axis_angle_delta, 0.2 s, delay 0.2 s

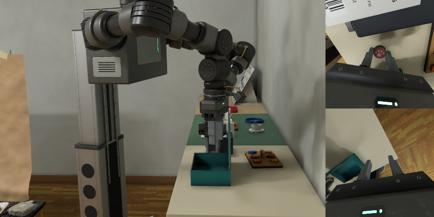R 479 -290 221, 0 1 -100, -7 -100 -1, 48. L 324 191 33, 0 0 -100, 99 -15 0, 35. Base. Camera 818 -1455 534, -40 90 -18, 92 39 -4

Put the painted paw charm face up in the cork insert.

right position: 0.0 0.0 0.0
left position: 1.7 1.5 10.9; rotation: -0.02 -0.02 1.00 7.2; gripper: 0.0
base: 0.0 0.0 0.0
